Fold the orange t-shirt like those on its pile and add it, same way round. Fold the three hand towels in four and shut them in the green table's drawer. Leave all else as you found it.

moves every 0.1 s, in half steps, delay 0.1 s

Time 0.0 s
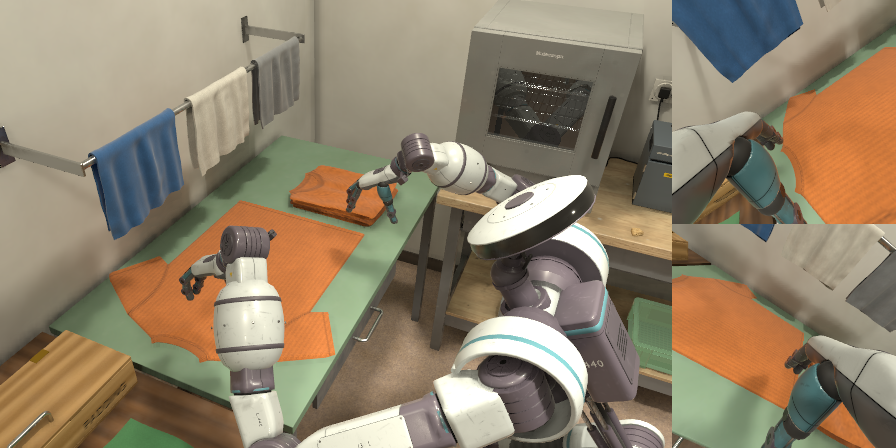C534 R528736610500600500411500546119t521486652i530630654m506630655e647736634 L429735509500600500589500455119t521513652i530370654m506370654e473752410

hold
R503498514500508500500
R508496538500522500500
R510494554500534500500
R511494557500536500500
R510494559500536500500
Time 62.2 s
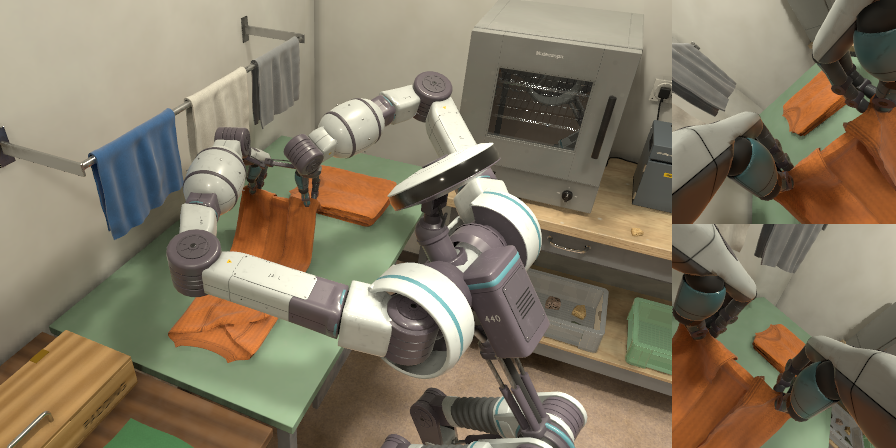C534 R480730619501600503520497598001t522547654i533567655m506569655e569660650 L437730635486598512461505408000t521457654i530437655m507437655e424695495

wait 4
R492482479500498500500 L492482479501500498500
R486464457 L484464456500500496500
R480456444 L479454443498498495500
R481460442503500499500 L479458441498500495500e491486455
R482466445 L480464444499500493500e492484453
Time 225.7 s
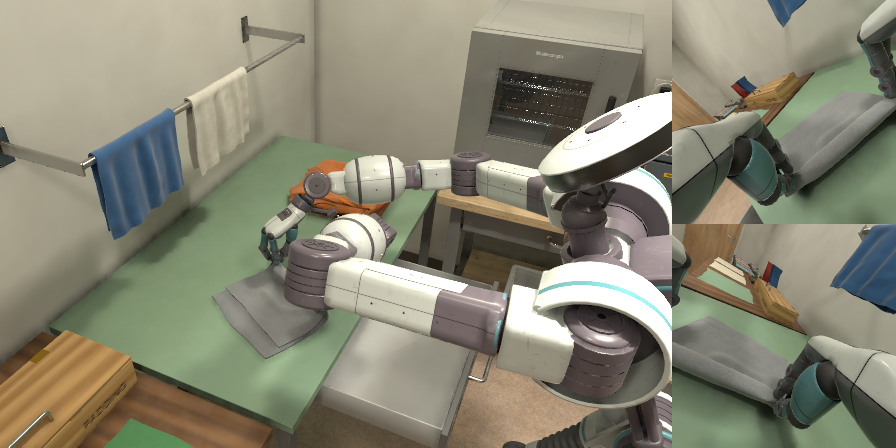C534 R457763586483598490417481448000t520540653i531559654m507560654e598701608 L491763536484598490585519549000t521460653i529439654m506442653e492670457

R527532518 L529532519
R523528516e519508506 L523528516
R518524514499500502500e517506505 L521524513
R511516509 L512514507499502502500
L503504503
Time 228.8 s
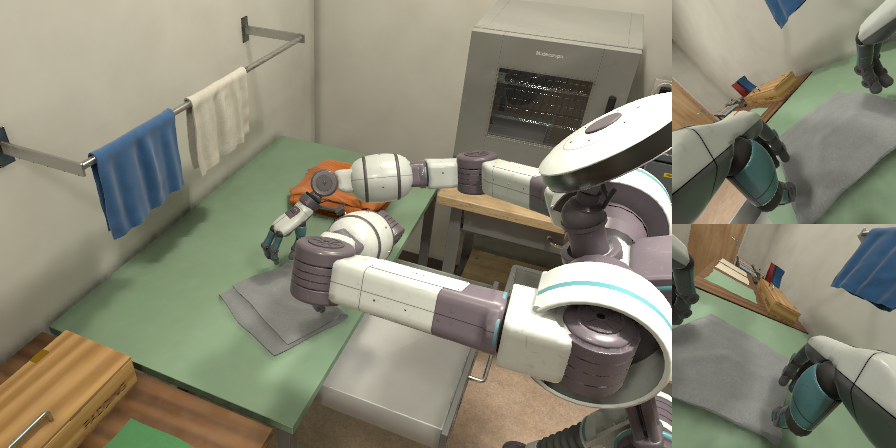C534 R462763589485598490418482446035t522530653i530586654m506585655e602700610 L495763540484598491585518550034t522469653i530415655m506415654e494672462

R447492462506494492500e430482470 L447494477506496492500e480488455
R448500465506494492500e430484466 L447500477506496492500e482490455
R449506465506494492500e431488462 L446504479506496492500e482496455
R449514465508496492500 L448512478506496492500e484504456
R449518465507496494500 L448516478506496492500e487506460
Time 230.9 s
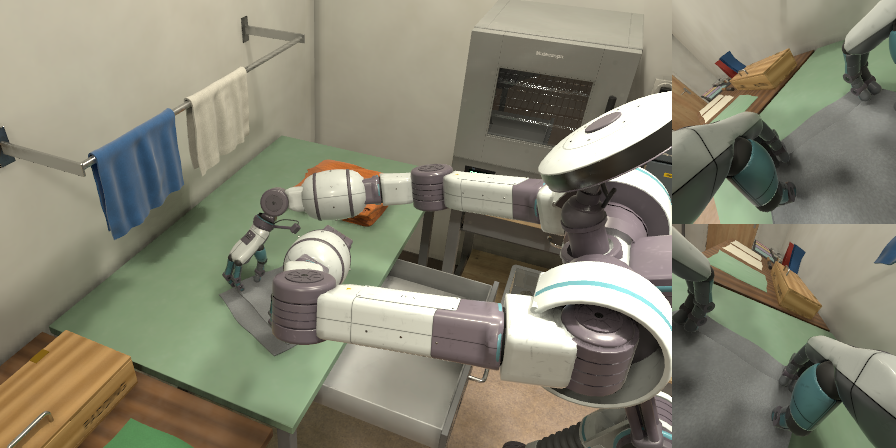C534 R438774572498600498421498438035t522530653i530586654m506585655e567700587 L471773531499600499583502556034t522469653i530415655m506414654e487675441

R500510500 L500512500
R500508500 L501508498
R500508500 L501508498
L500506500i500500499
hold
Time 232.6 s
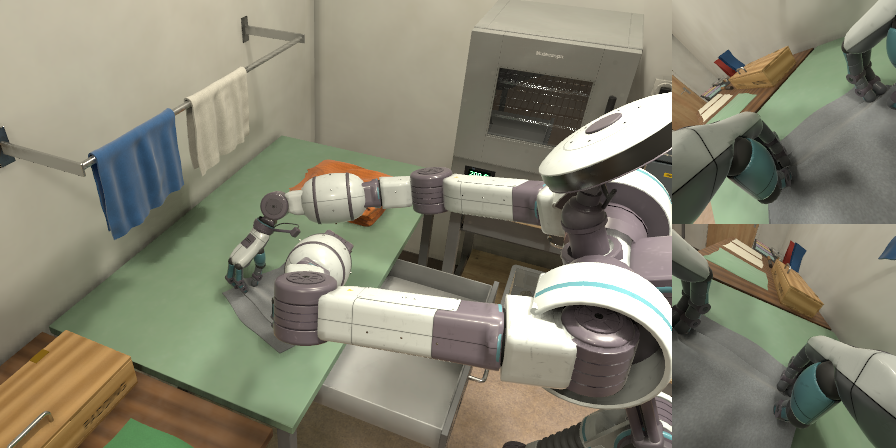C534 R438776572498600498421498438015t521540653i530575655m506575654e567702586 L471776530498600499583502556001t523448649i529427652m506427652e487677442

Rt500505500i500495500m500496500 Li500514495
Rt500505500i500495500m500495500 Lt501483494i500515495m501506499
Rt500506500i500495500m500495500 Lt501482493m501506498
Rt500507499i500494500m500495500 Li500516494
Rt500502499i500493499m500494500 Lt501481492i499517494m500506498
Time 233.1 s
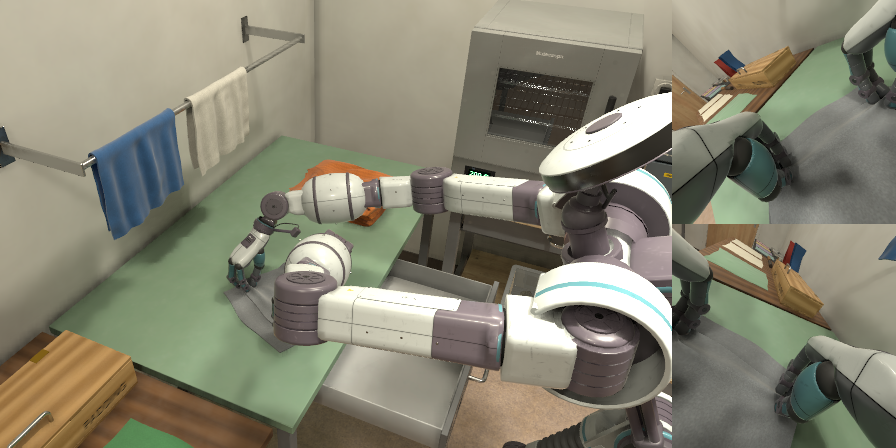C534 R438776572498600498421497438005t521543654i530569655m506569655e567702586 L471776530498600499583502556000t523448650i530427653m506429652e487677442

Ri500492499m500494500
Ri500498499m500494499 Lm500506498
Rt502517496i500491497m500497498 L500506500t502480492i500517494m500507498
Rt503529491i499485494m501494496
Rt505539485i499480490m501491494 Li500518493
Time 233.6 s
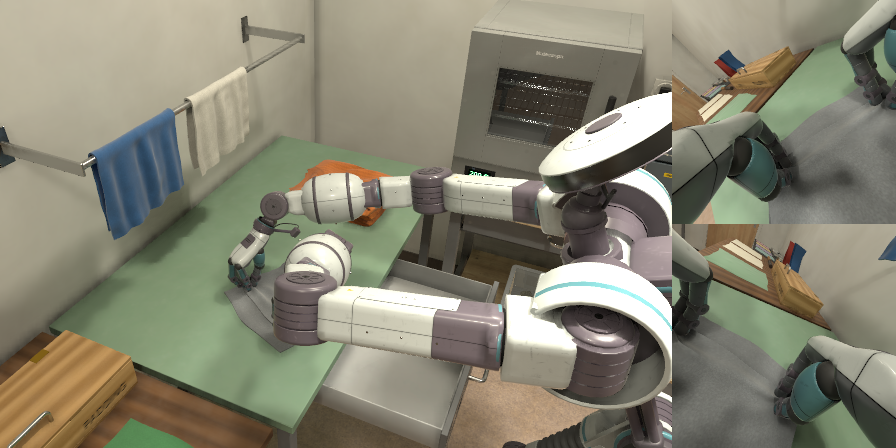C534 R438776572498600498421497438001t521542655i530563655m506564655e567702586 L471776530498600499583502556000t523449650i529427654m506431653e487677442

Ri499479490 Lt502479491m501507497
Ri499478490m501490495 Li500519493
hold
Rt505535486 Lm500507497
Lt501478491
hold
hold
Lm500507497
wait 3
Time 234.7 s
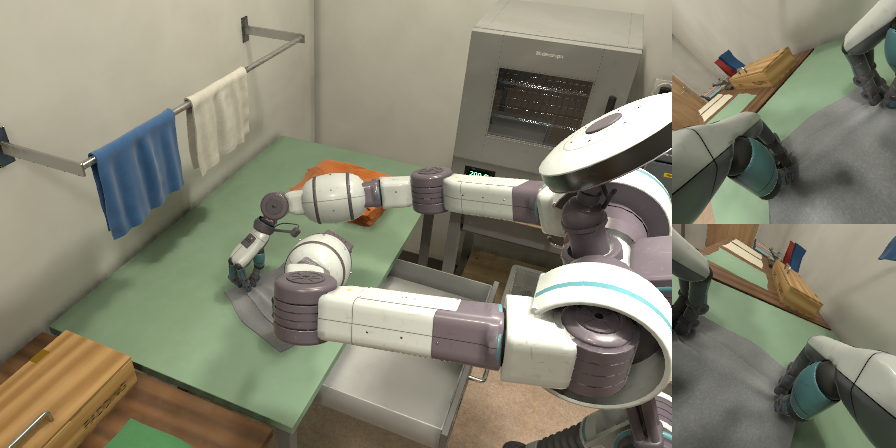C534 R438776572498600498421497438000t521545654i531565656m507564654e567702586 L471776530498600499583502556000t524448651i530428654m506432653e487677442

Lm501507497
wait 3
Lt501478490i499520492
hold
hold
R500500500 L500500500
R500494500 L500492500
R499486502 L498486499
R499480502 L498482499
R500474500e499480506 L500476500t502477490
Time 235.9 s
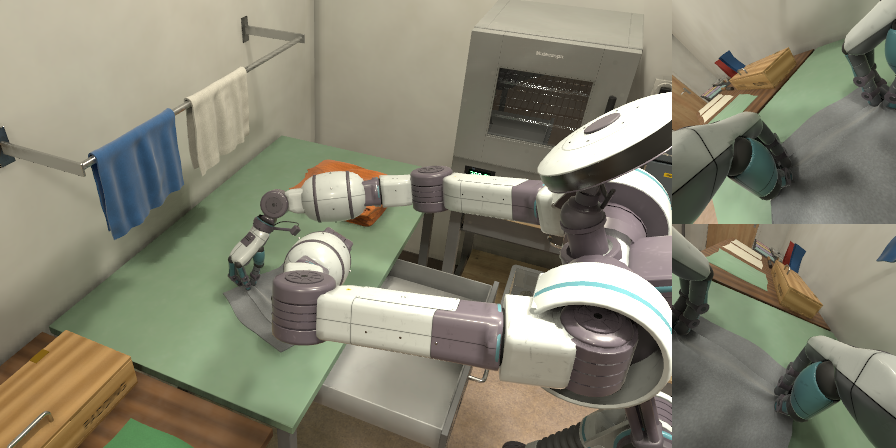C534 R438775572498600499421498438000t522545654i531565656m507564654e567701587 L471774530498600499583502556000t523449651i530428654m506432653e487676441

R501474498 L502472501
R500470500 L500470500
R503472499 L501472498e497478497
R500470500 L500470500
R499472502 L499470502
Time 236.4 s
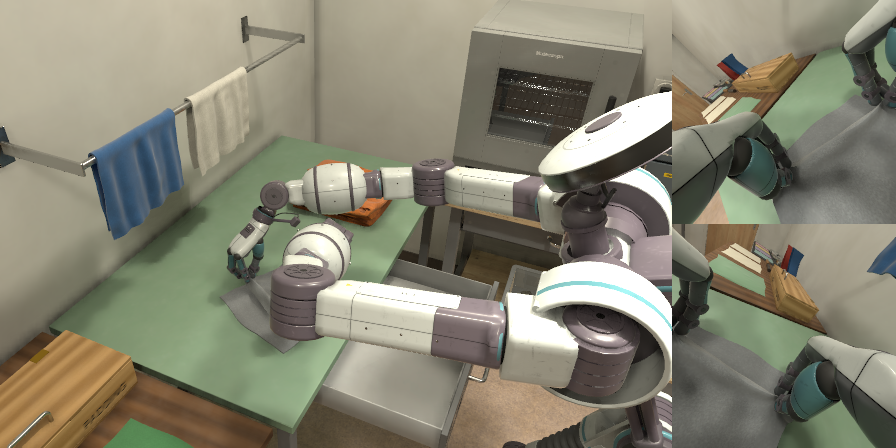C534 R438766572498600499421497439000t522545654i531565656m507564654e568697589 L471766530498600499583502556000t523448651i530428654m506432653e486672440

R500478500 L500478500
R500484500 L500484500
R500492500
L500498500
hold
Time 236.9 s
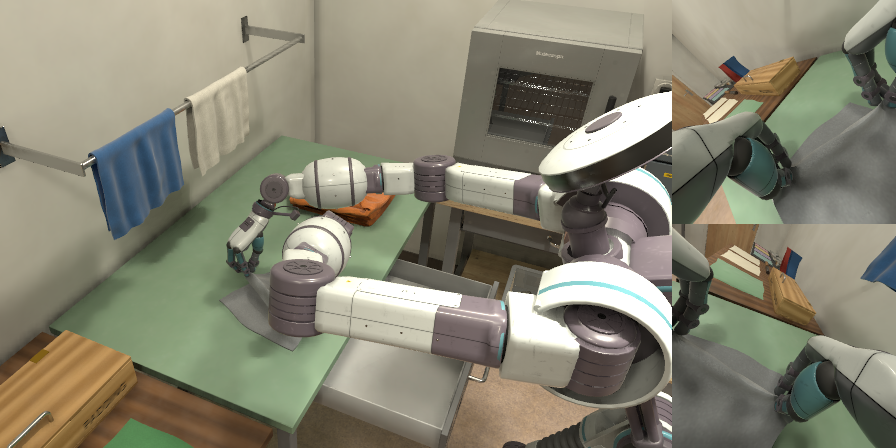C534 R438762572498600498421497438000t522545654i531565656m507564654e568694590 L471761530498600499583502556000t523448651i530428654m506432653e486668440

hold
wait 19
L500504500
L498514499
L497526497
L495534496
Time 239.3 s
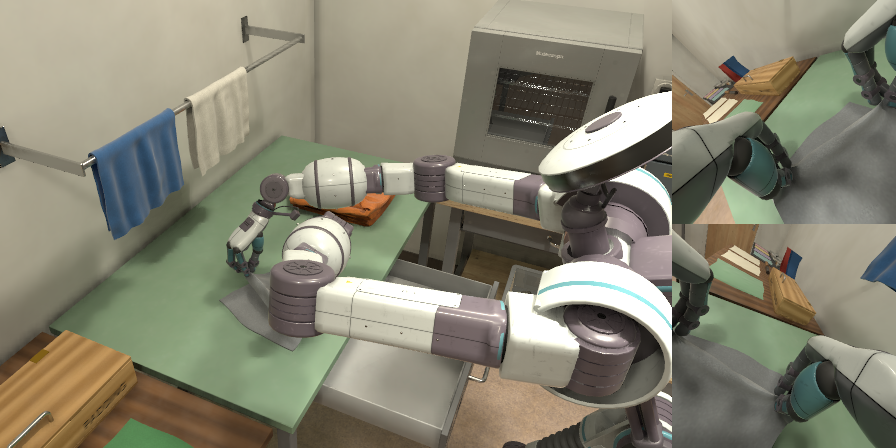C534 R438762572498600498421497438000t522545654i531565656m507564654e568694590 L471762530498600499583502556000t523448651i530428654m506432653e486669440

L495536496e502516505
L495534496e502512505
L494528498
L495522496
L497514497
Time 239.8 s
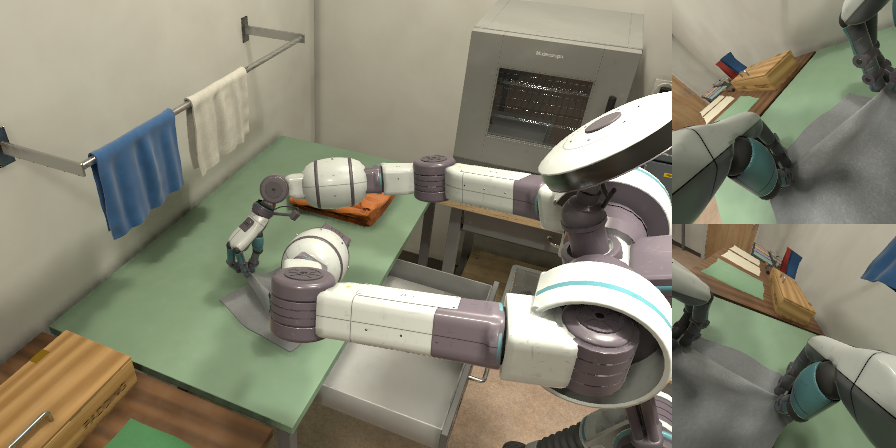C534 R438762572498600498421497438000t522545654i531565656m507564654e568694590 L469771530498600499583502556000t523448651i530428654m507432653e486674440

L499508497
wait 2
L500504500t502478491
Lt500487495i500513495m500502498
Lt499504500i500500498m499493500
Lt498516502i500492500m499487501
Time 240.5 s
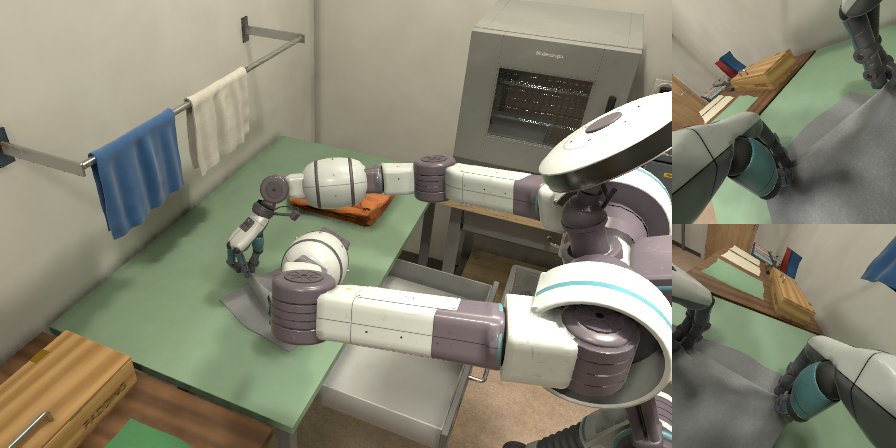C534 R438762572498600498421497438000t522545654i531565656m507564654e568695590 L469773529498600499583502556000t523448651i530428654m507432653e486675440

Lt498518503i500490501m499487502
Lt498518502i500489502m500489502
Lt499509501
L500500500t500502500i500499500m500499500
Lt501498500i500502500m500502500
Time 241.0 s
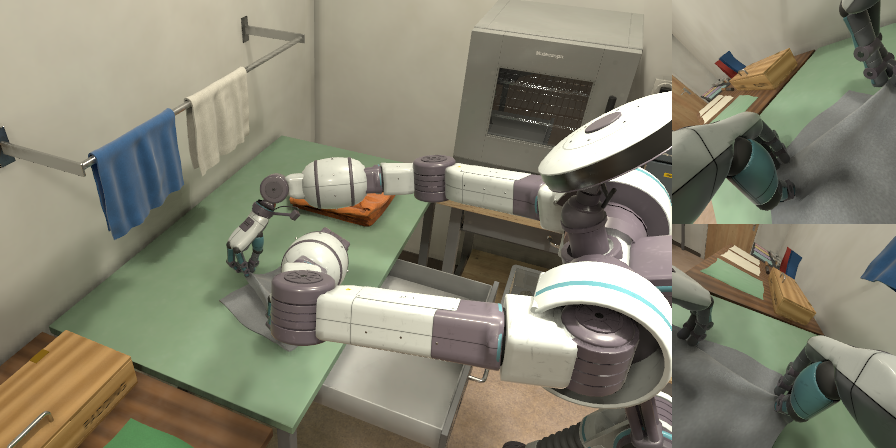C534 R438762572498600498421497439000t522545654i531565656m507564654e568694590 L469773529498600499583502556032t521468653i530416655m506416655e486675440

L500496500
L500492500
L500488500t500499500
L500486500
L500484500
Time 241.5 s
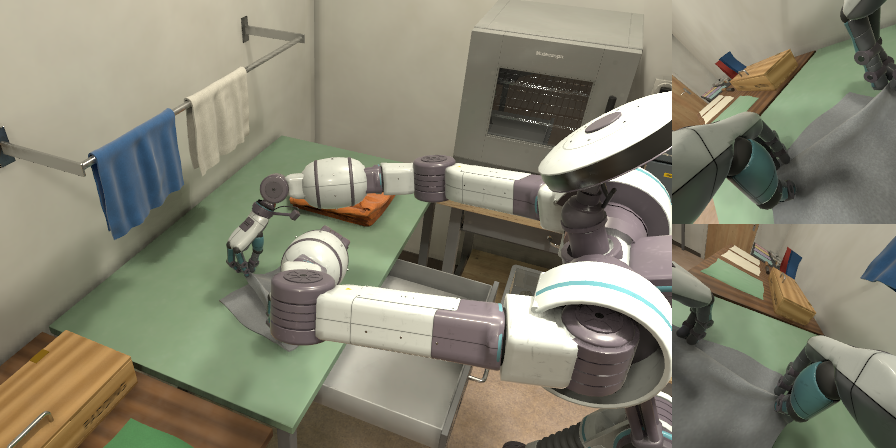C534 R438762572498600498421497438000t522545654i531565656m507564654e568694590 L469772529498600499583502556028t522466653i530418655m506418655e486674440

L500486500
L500490500
hold
hold
hold
L506504492509494489500
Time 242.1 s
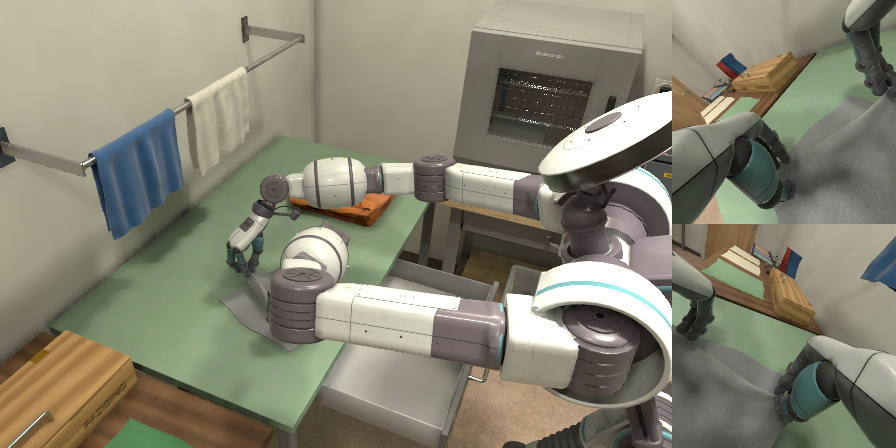C534 R438762572498600498421497438000t522545654i531565656m507564654e568694590 L469769529498600499583502556027t522466653i530418655m506418655e486673439

L510506482516486477500e488512447
L510508476521484472500e487516434
L511508479521484472500e491520435
R500500500 L508514486514490482500e495520456
L503520497e499514487
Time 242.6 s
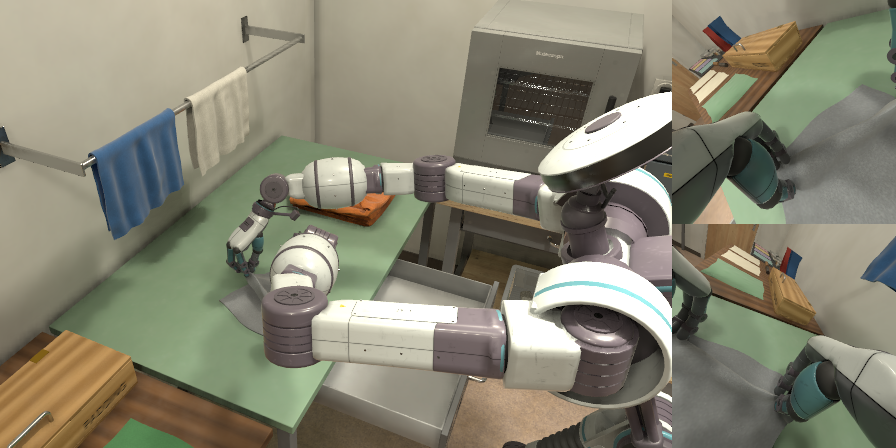C534 R438762572498600498421497438000t522545654i531565656m507564654e568694590 L472770526516598513575480563027t522466653i530418655m506418655e484676427

R501504498 L504520502501500498500
R497500497 L499514502
R494504489 L500512500
R493504482 L500510500
R492506479 L498508499i500499500
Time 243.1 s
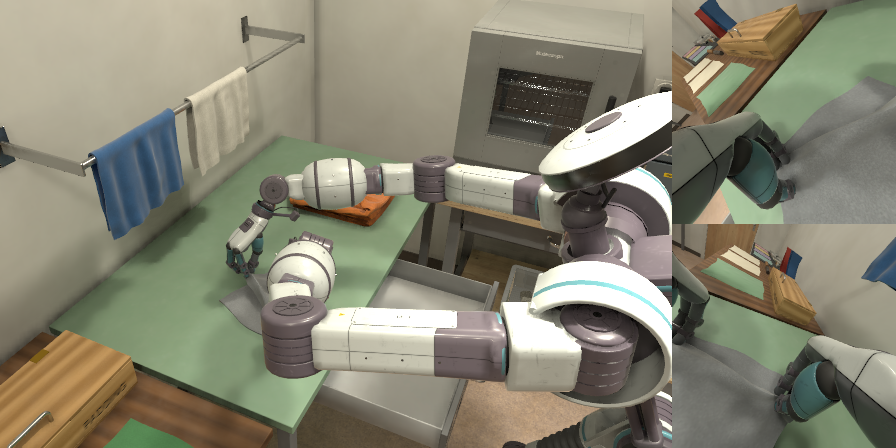C534 R438762571498600498421497438000t522545654i531565656m507564654e568695590 L472774525518597516573476564027t522466653i530419655m506419654e484679426

R491508481 L495508496m500499500
R491512481 L489506491
R490514478 L484506487i500496501
R490516478e489500491 L478506484i500495501m500497501
R491516481 L477506482m500496501
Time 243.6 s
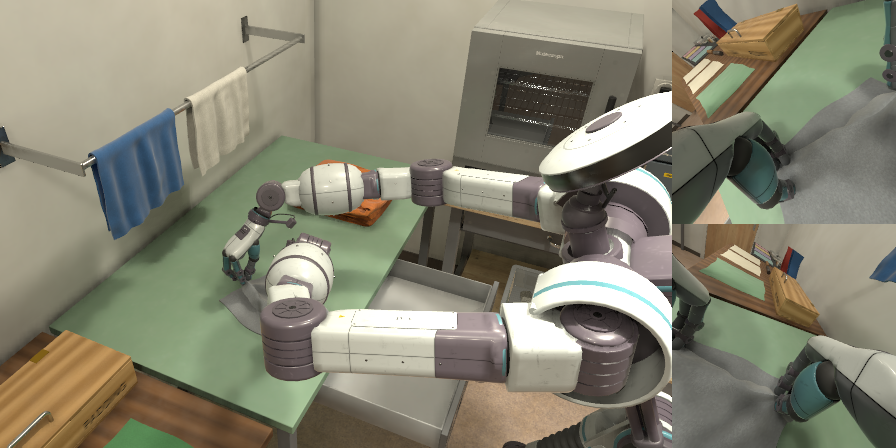C534 R436764566498600498421497439000t522545654i531565656m507564654e566696587 L471774524518597516573476564025t521466653i530421654m506420654e483679424

R493518486 L476504481i500494501
R495522485 L476506481
R495524487 L476506481i501494501m500497502
R494522489 L476506481m500497502e497494486
R495522491 L477506484
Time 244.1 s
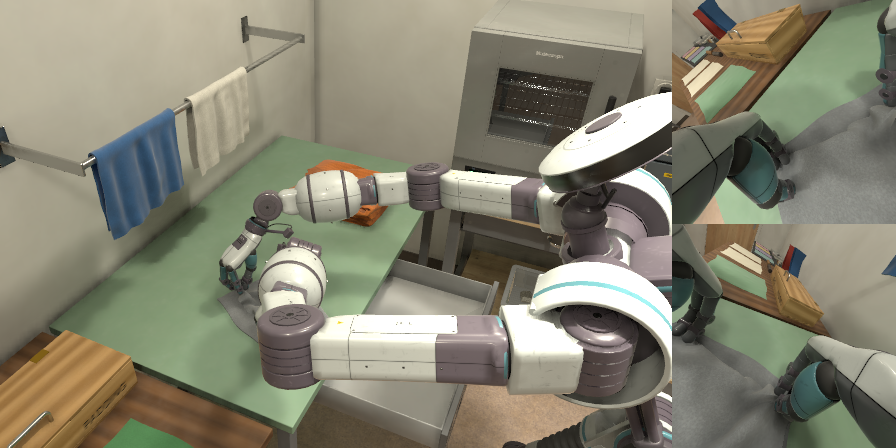C534 R434770561498600498421497439000t522545654i531565656m507564654e563698585 L465774519518597516573476563026t521466653i530420654m506419654e483679420

R497520497 L480506485
R498514499 L484508487i500495501m500497501
R498508499 L487508490
hold
hold
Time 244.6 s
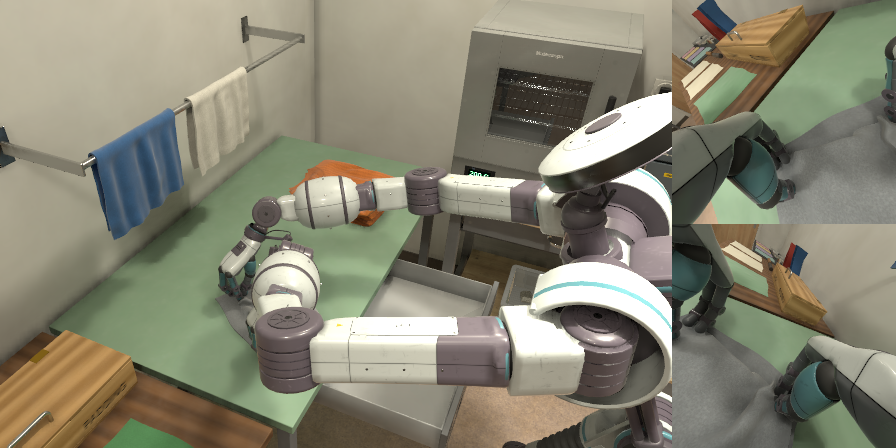C534 R433774560498600498421497438000t522545654i531565656m507564654e563700583 L460774516518597516573476564027t522466653i530419654m506418655e482678417

hold
R491502501 Li500495502
R484502502
R480500502
R477500503
R477500503 Li500494501
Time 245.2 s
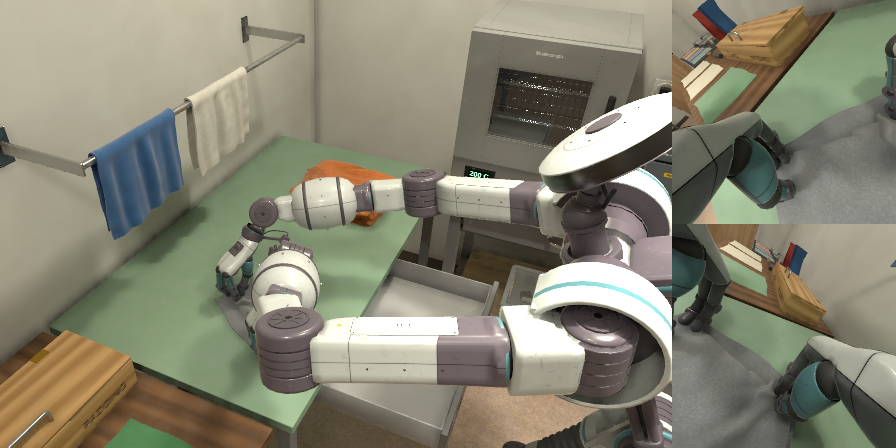C534 R431774560498600498421497438000t522545654i531565656m507564654e560700580 L460774516518597516573476564027t522466653i530419655m506418655e482678417

R482500501 L499508497
R488500502
R496502500
hold
Li500495500
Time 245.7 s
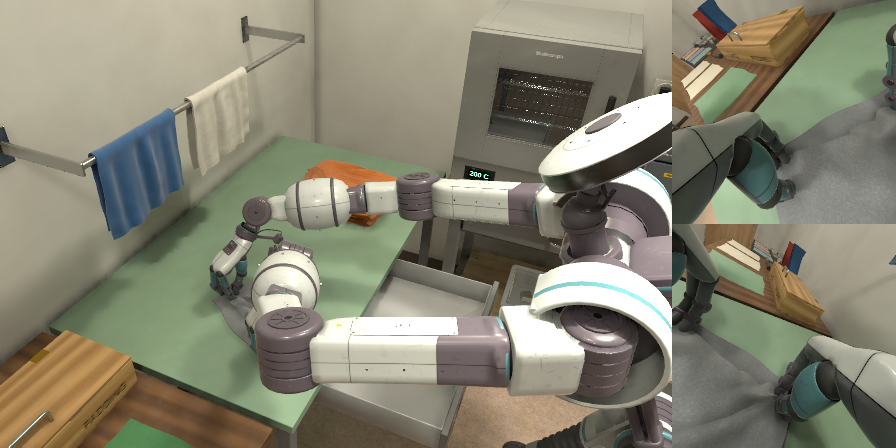C534 R427774560498600498421497438000t522545654i531565656m507564654e556700576 L460774516518597516573476564027t522466653i530418655m506418655e482678417

hold
Lm500498500
R497502501
hold
R497502501
hold
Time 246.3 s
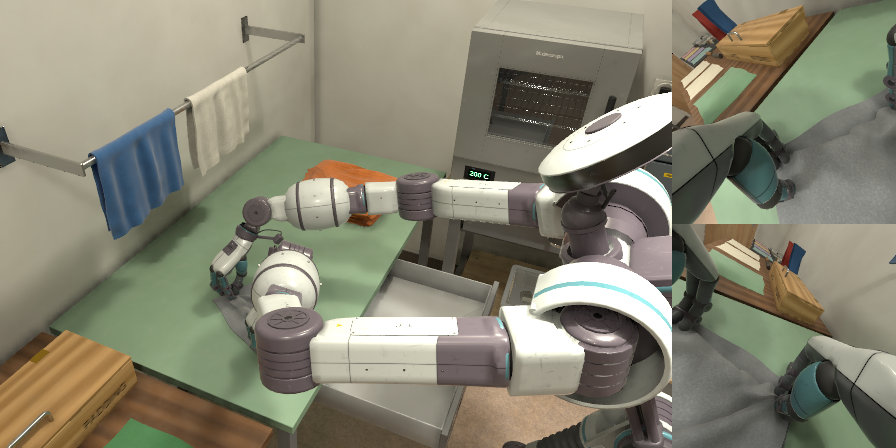C534 R427774560498600498421497438000t522545654i531565656m507564654e556700576 L460774516518597516573476564028t522466653i530418654m506418654e482678417

Li500496502
hold
R498502499t503530488i498481492m500493496 L499504497t500504500i500491501m499493501
R496502498t501511495i499502499m499506499 L499502497t500508500i500486500m499489501
R495502496t500489499i499517500m499522501 L499498497t500508500i500485500m499488501
R493500495t500480499i499523500m500518500 L499492497i500488500m500490501
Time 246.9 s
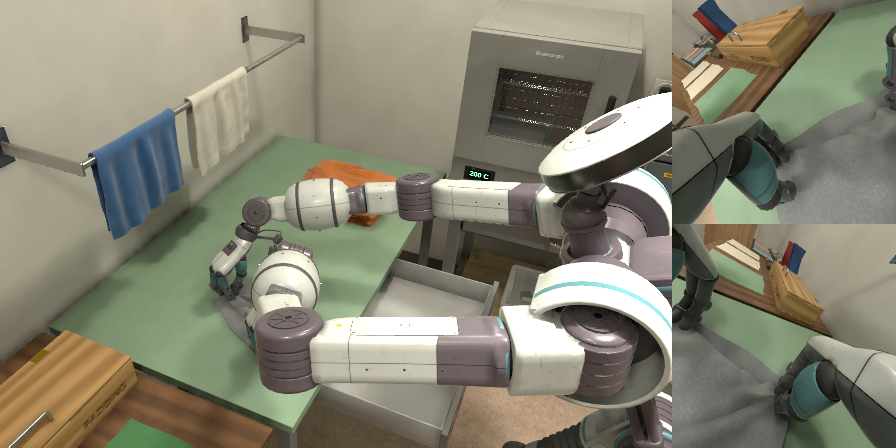C534 R427774560498600498421497438000t522545654i531566656m506566654e556700575 L460773516518597516573476564036t521469653i530413655m505413654e482677417

R492500494t500476500i499522499m500518500 L498488495499500502500i500492500
R490500493t500487500i500512499m500510500 L496488494495502507500i500496500m501498500
R489500491t500497500i500504499m500506500 L494490493492504509500i500499500m501501500
R488498488 L496492494491506511500i500505500m500505499
R487498490 L496492494491504511500i500507500m500505499
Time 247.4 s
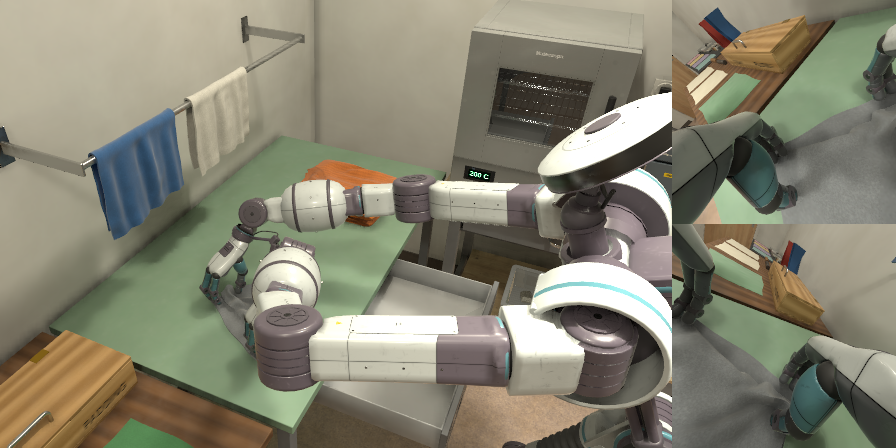C534 R425774559498600498421497439045t522525653i530590655m506589654e554700572 L460771515515598514575480563051t521474653i530402655m506404655e482675417

R487498490 L498492495491504511500i500507500m500504500e501482518
R486494487 L498492495489504511500m500502500
R487488490 L498492495492504509500
R492484494 L498496495494504508500
R495478496 L498498495496502505500
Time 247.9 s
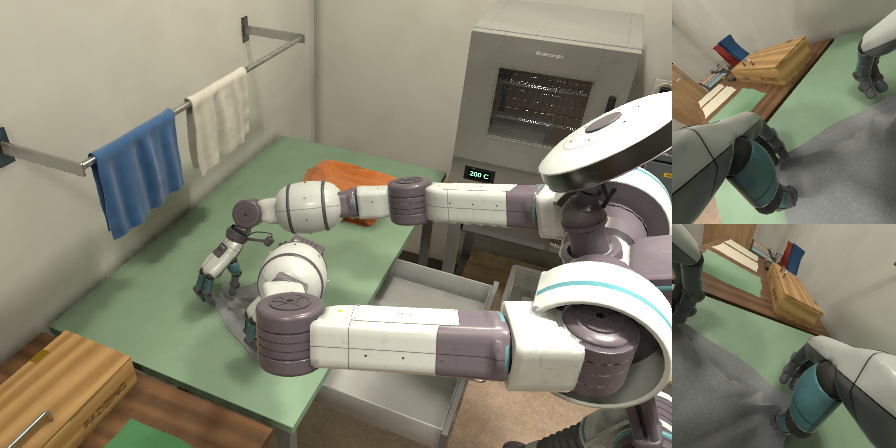C534 R421772556498600498421497438044t522526653i530590654m506590654e550698567 L458768513505600504579494561045t521475653i530410655m506409655e482672421

R498478499 L499498497497502503500
R502486501 L500500500
R502494501
R502498501
hold
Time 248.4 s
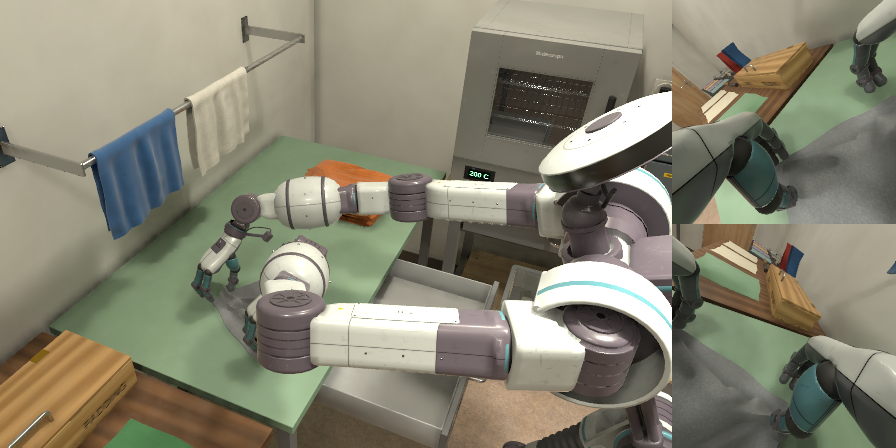C534 R421768555498600498421498438044t522526653i530590654m506590654e550697569 L458768512502600502580497560045t521475653i530410655m506409655e482671422

hold
hold
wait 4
R506504502503502499500e504494510 L486510496500502500500
R512512503503504497500e509496515 L473520491500504500500
R513520505502504496500e508502512 L468526489500506500500
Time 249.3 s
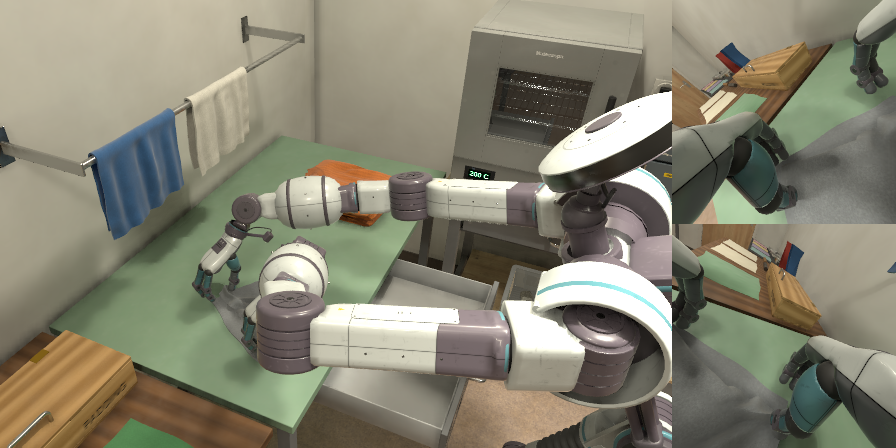C534 R421768556498600499421498439044t522526653i530590654m506590654e551696570 L457769512502600502580497559045t521475653i530410655m506409655e482671421

R510528502502504496500 L470524489500506500500
R506530501 L477522492500504500500
R503526499 L486518496
R500520500 L498514499
R500514500 L502510501
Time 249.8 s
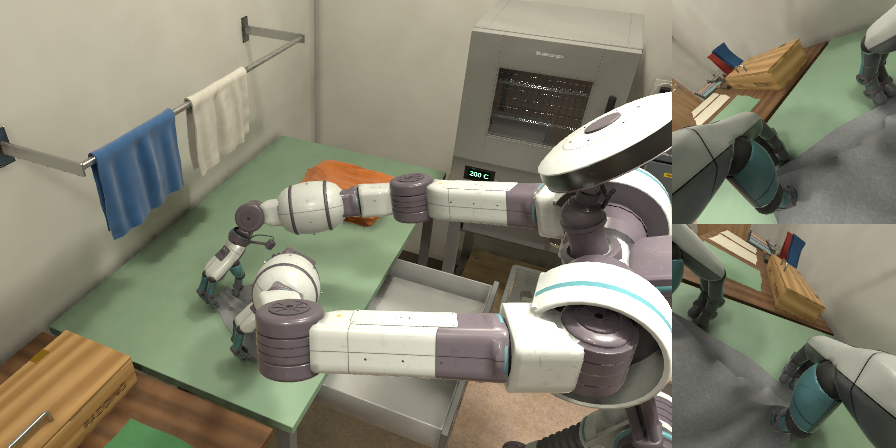C534 R424775556501600501419501441044t522526653i530590654m506590654e552698571 L450775510503600501583497556045t521475653i530410655m506409655e482674420

R500508500 L500508500
R500508500
hold
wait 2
Rt500502500i500499500m500499500 Lt500499500i500502500m500502500
R499506502t500505500i500496500m500495500 L500506500t500496500i500505500m500505500
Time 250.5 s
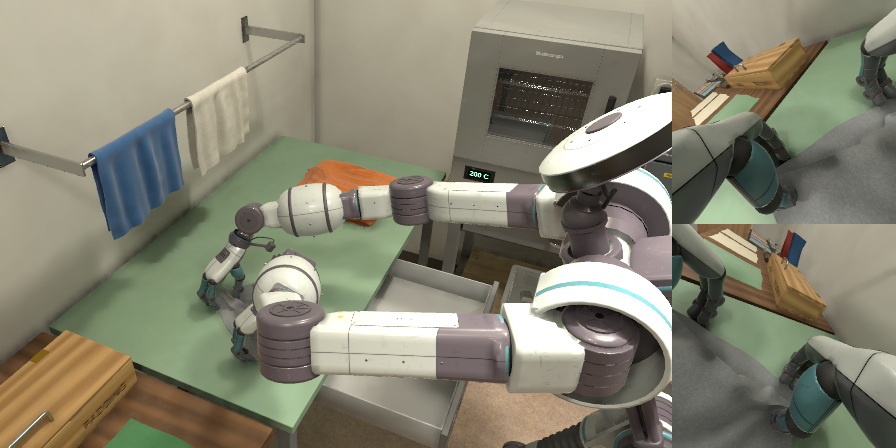C534 R424777556501600501419501441044t522526653i530590654m506590654e551699569 L450776510503600502583497556044t521474653i530410655m506409655e482675420

Li500505500m500505500
Ri500496500m500495500 Lt500496500i500505500m500505500
Rt500504500i500496500m500495500 Lt500495500i500505500m500505500
Rt500504500i500496500m500495500 Li500505500m500505500
Ri500496500m500495500 Lt500495500i500506500m500505500
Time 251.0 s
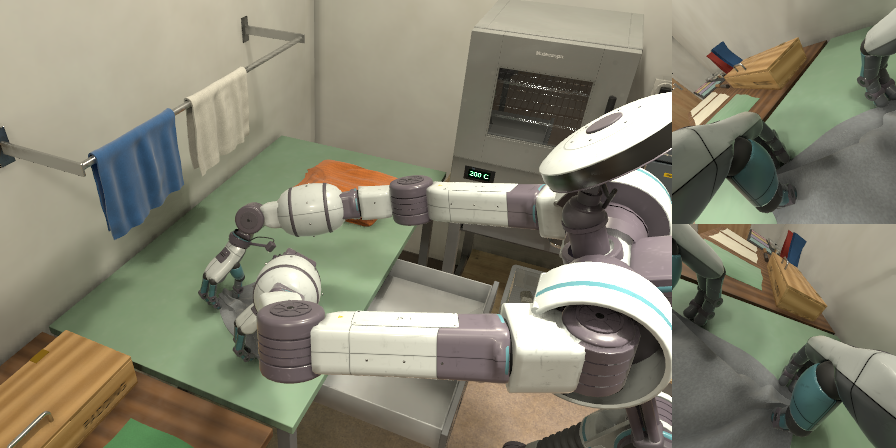C534 R424777556501600501419501441035t521529653i530585654m506584654e551699569 L451776510503600502583497556035t521472653i530416655m506416655e482675420

Rt500504500i500496500m500495500 Lt500494500i500506500m500505500
Rt500505500i500496500m500495500 Lt500494500i500506500m500505500
Rt500505500i500495500m500495500 Lt500498500i500506500m500506500
Rt500506500i500495500m500495500 Li500506500m500506500
Rt500506500i500495500m500495500 Li500506500m500506500
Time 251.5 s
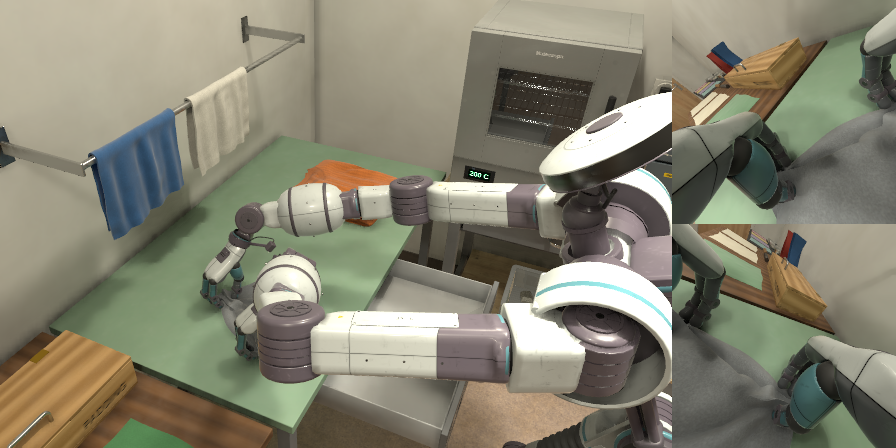C534 R424776556501600501419501441026t521532653i530580655m506577655e551699569 L451776510503600502583497556024t521468654i530424655m506423655e482675420

Rt500502500i500494500m500495500 Li500506500m500506500
Ri500494500m500494500 Li500507499m500506499
Ri500493499m500494499 Li500507499m500506499
Ri500493499m500494499 Li500506499m500506499
Ri500493499m500494499 Li500505499m500505500
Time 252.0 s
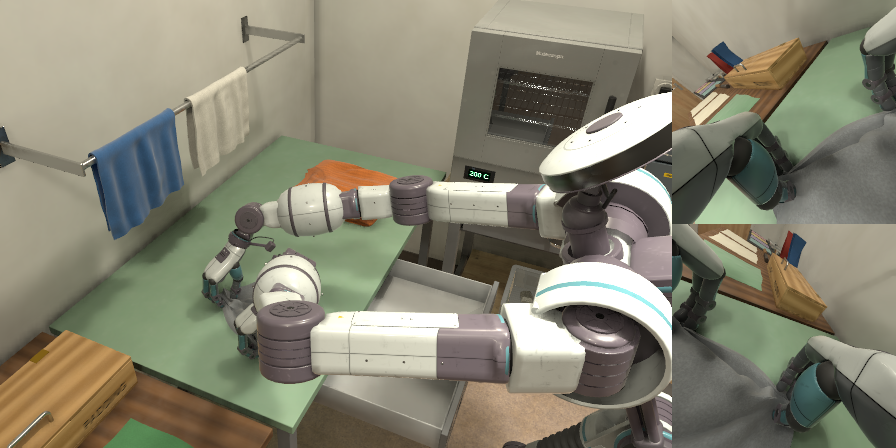C534 R423776556501600501419501441019t521533654i530574655m506570655e551699569 L450776510503600502583497556015t521469654i530434655m506432655e482675420

Ri500494500m500495500 Lm500504500
Ri500495500m500495500 Lt501489498m500501499
Ri500496500m500495500 Lt502477494i499510496m501504497
Ri500495499 Lt503467490i499517493m501507496
Rt501516497i500494498m500496498 Lt503467489i499519492m501509496
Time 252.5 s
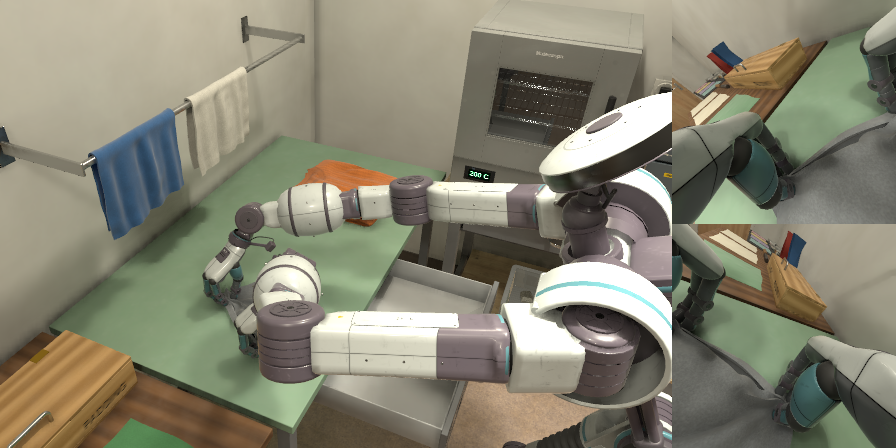C534 R423776556500600501419501441010t521533654i530564655m506563655e551699569 L451776510503600502583497556006t521465653i529439654m506437654e482675420

Rt502528492i499487494m501493495
Rt504537487i499482491m501490494 Lt504467489i500519491m500509496
Li499519491m500510495
R499508502t504533488i500481492 Lt503466488m501511495
Rt505533488
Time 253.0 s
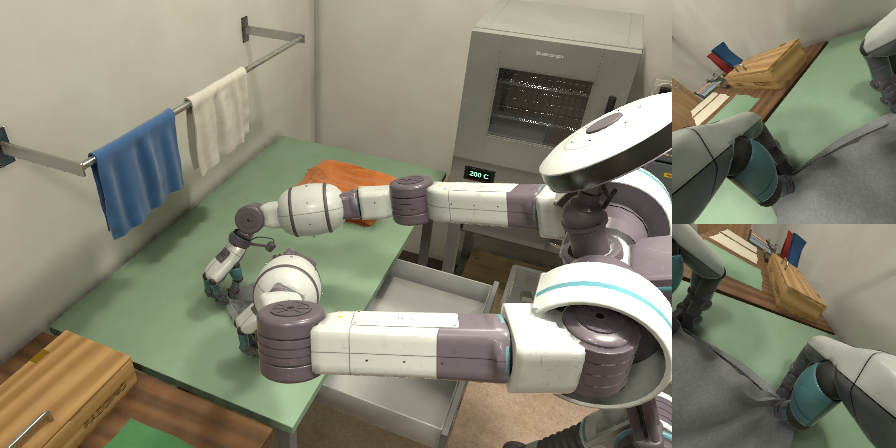C534 R424776556501600501419501441002t520538653i526562654m505560654e551699569 L450776510502600502583497556002t521462653i529440654m505439654e482675420

Rm502490495 Lt503466488m501510495
Rt504534488i500480491
hold
hold
Rt503535487
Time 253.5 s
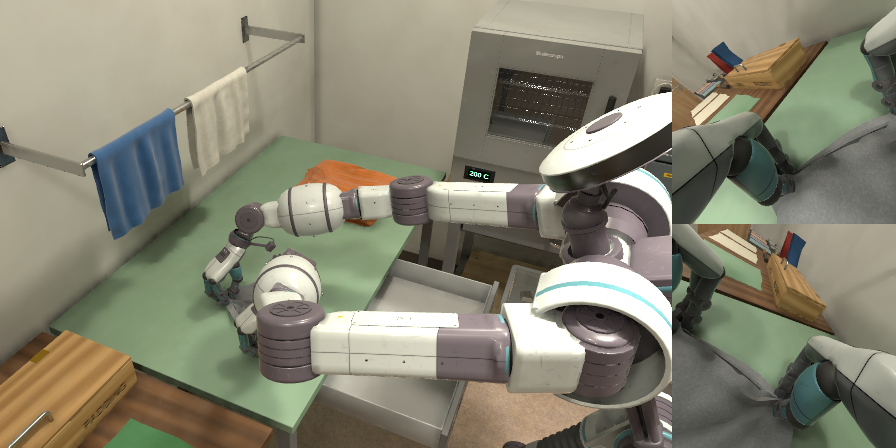C534 R423776556500600501419501441002t522538654i530560654m508560654e551699569 L450776510503600502583497556002t522462654i530440654m506439654e482675420

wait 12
R500502500 L498502499
R500494500 L498494499
R500486500 L498486499e499484497
R502478501 L500480500
R502470501 L502472501
R502466501 L503468499
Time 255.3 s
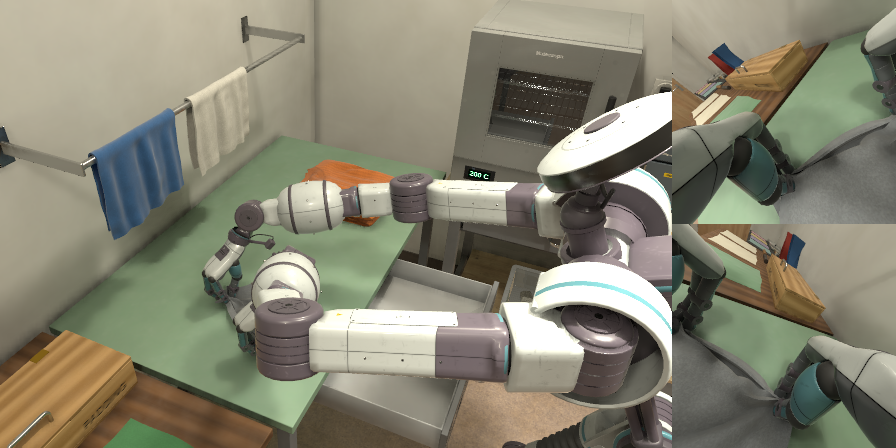C534 R423773556501600501419501441002t522538654i530561654m508560654e552698571 L450773510502600502583497556002t522462654i530440654m506439654e482673420

R500466500 L500466500
R500468500 L500468500
R500472500 L500472500e499480497
R499474502 L500476500
R500486500 L500486500
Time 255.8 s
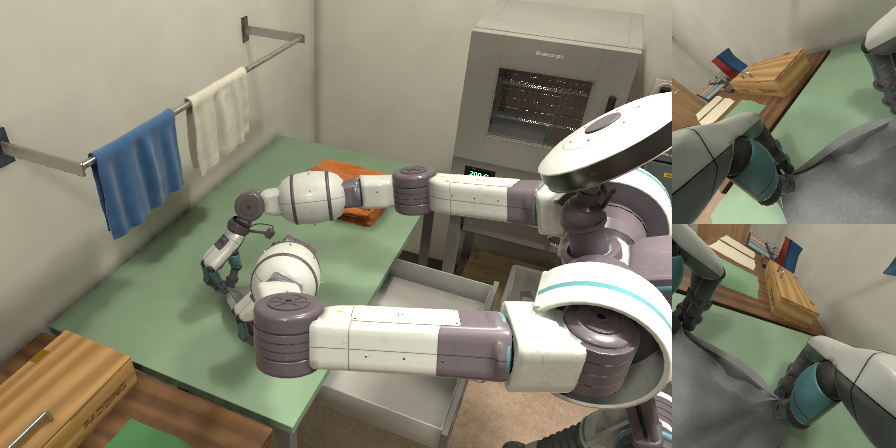C534 R423765556500600501419501441002t522538654i530561654m508560654e553694574 L450764510502600502583497556002t522462654i530440654m506439654e482668418

hold
hold
hold
R500500500
R500496500 L500498500500502500500
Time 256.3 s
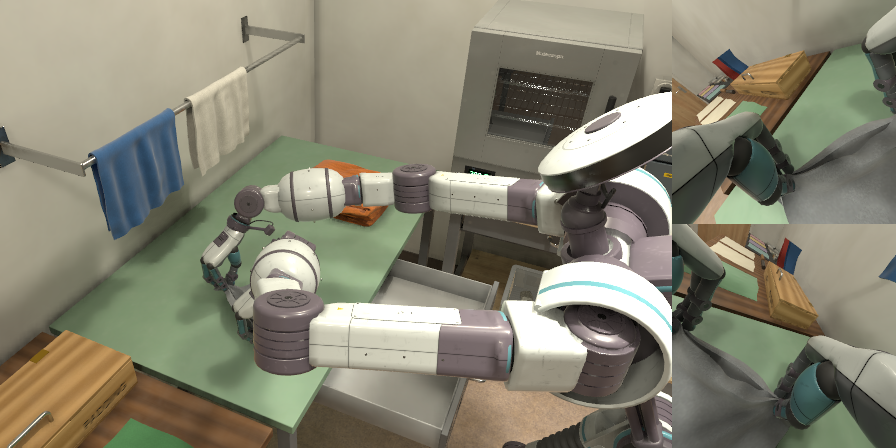C534 R423763556501600501419501441002t522538654i530561654m508560654e553693575 L450763510502600501583497556002t522462654i530440654m506439654e482667418

R500484500 L500484500499502502500
R498468499500502500500e501478509 L501468498498502504500
R496454498e502472510 L499454497498502504500
R494446499499502502500e502472510 L497446497497502503500
R490440498497502503500e501474509 L494442493497502503500
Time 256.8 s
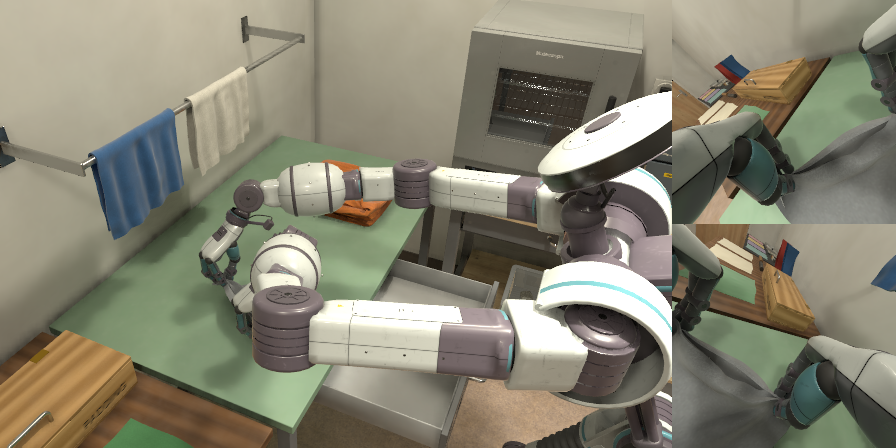C534 R423757556500600501419501442002t522538654i530561654m508560654e553689576 L450757510500600501584499555002t522462654i530440654m506439654e482664417

R486436496497504503500e498472506 L490436493497504503500
R483432493497504503500e494470499 L487436490497504503500
R480432491498502504500e488468493 L485432489497502503500
R473436486498500504500e481468483 L480436485497500503500
R468438484498500504500e476470475 L473438482497500503500
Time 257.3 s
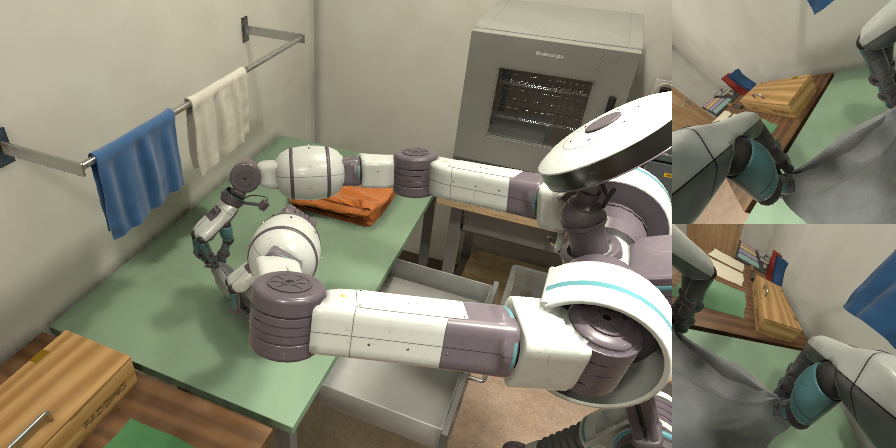C534 R420741555498600498417497444002t522538654i530561654m508560654e552682577 L448741508497600498585503553001t522461654i530440654m506439654e482654413

R462442482498500504500e470472463 L467444480498500504500
R458444480498500504500e465470455 L464446478498500504500
R459454478498500504500e463472449 L464454476
R458460480 L466460477497500501500
R464468483499500502500 L469466480498500504500
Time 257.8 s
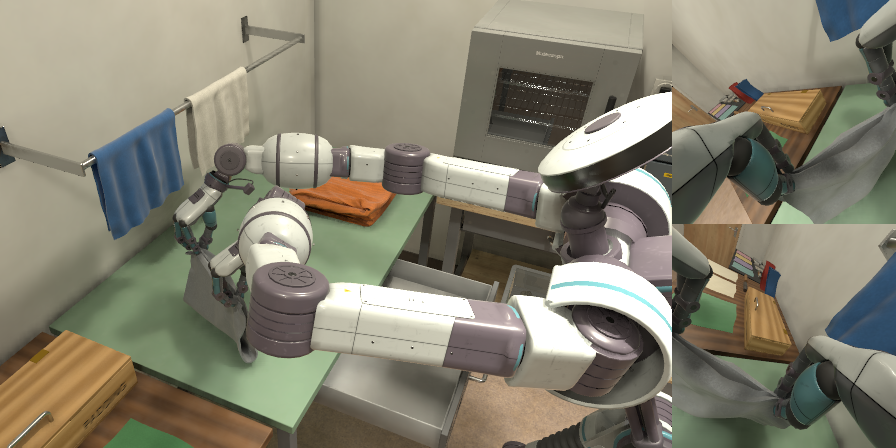C534 R409725549494600496417493444002t522538654i530561654m508560654e544674567 L439725502494600496585507553001t522461654i530440654m506439654e483646408

R470474483499500502500 L473474486
R482486490 L486486492
L496494498
hold
hold
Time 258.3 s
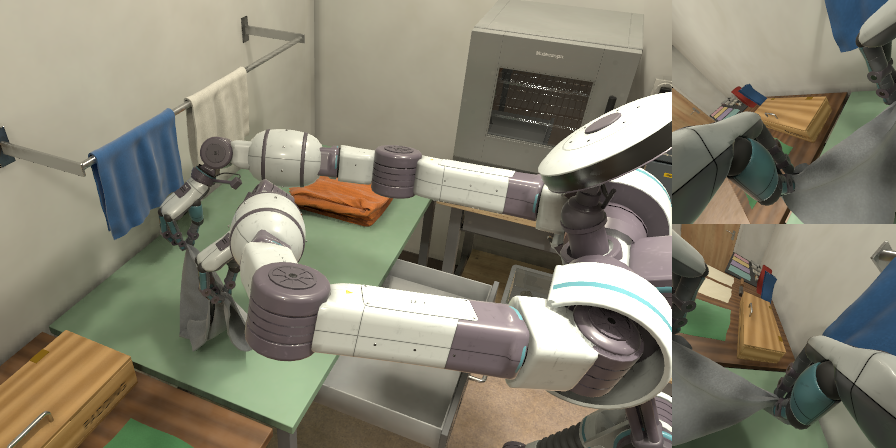C534 R403719546493600495417492444001t522539654i530561654m508560654e537670556 L433719499493600496584508553001t522461654i530440654m506439654e483644405

hold
hold
R499498497 L499502497
R499498497
hold
